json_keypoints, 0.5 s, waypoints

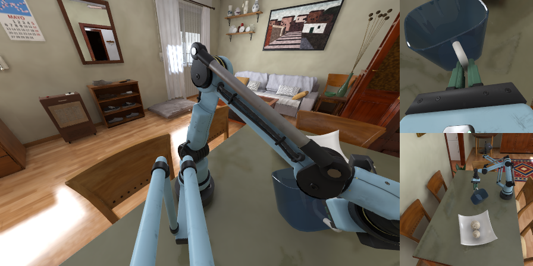R 343 -192 905, 37 44 -82, 93 -23 30, 13. Camera 4 -350 1235, 4 86 -52, 100 -5 0
{"arm": {"points": [297.9, -244.5, 1003.1, 327.2, -188.4, 899.8, 357.9, -196.0, 909.7]}}

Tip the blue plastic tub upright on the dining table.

{"arm": {"points": [289.9, -297.6, 935.7, 328.6, -217.6, 854.4, 346.2, -226.9, 856.1]}}
